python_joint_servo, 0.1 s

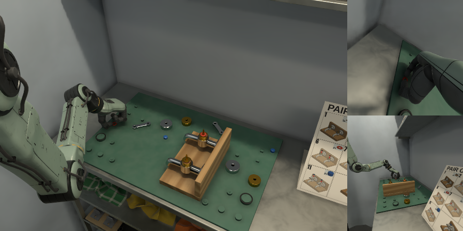R joints -45 10 88 -29 -74 52, 523 332 8, 1 0 -100, 100 -8 1, 4, tips 22 38 129, 24 72 131, 8 52 83, -13 48 74. Torso joints 755. Base. Camera 7 -443 841, 56 49 -66, 64 -77 -3
arm.servo_j([-0.792, 0.180, 1.533, -0.504, -1.293, 0.904])
arm.gripper.move(0.004)
arm.move_thumb(0.022, 0.038, 0.129)
arm.move_index(0.024, 0.072, 0.131)
arm.move_middle(0.008, 0.052, 0.083)
arm.move_ring(-0.013, 0.048, 0.074)
torso.move(0.755)
base.move(0.000, 0.000, 0.000)

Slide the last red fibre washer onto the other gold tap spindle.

arm.servo_j([-0.793, 0.180, 1.535, -0.504, -1.295, 0.903])
arm.gripper.move(0.000)
arm.move_thumb(0.023, 0.043, 0.127)
arm.move_index(0.025, 0.067, 0.129)
arm.move_middle(0.008, 0.052, 0.080)
arm.move_ring(-0.013, 0.049, 0.072)
